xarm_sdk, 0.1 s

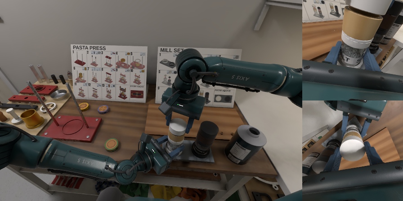R 364 -180 155, 0 0 -100, 68 73 0, 55. L 363 -182 55, 34 -92 -18, -94 -35 0, 51. Base. Camera 112 -22 498, 74 -20 -64, -26 -97 0
right.set_servo_cartesian([363.8, -180.3, 154.9, -179.9, -0.3, 137.3])
right.set_gripper_position(425)
left.set_servo_cartesian([362.9, -181.6, 55.0, 178.7, -79.7, -68.3])
left.set_gripper_position(394)
base.move(0.0, 0.0, 0.0)

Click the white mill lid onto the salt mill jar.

right.set_servo_cartesian([363.7, -180.3, 152.9, -180.0, -0.3, 137.3])
right.set_gripper_position(352)
left.set_servo_cartesian([362.9, -181.5, 55.0, 177.9, -79.7, -67.5])
left.set_gripper_position(321)
